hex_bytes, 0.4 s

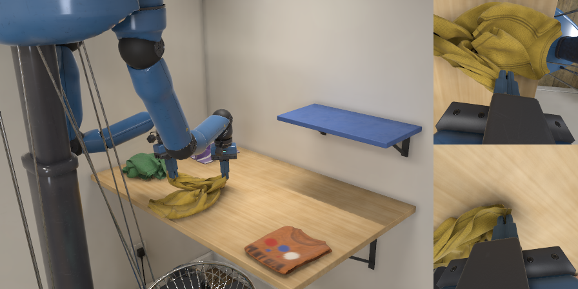R 3 754 1721, 2 100 2, 100 -2 0, 4. L -185 711 1647, 13 98 -11, -81 4 -59, 3. Base. Camera 815, -1 34 94, 100 4 0

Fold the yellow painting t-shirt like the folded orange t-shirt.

78E8967987B58538DEFCF75C6F870B83977E95DFFA800800800
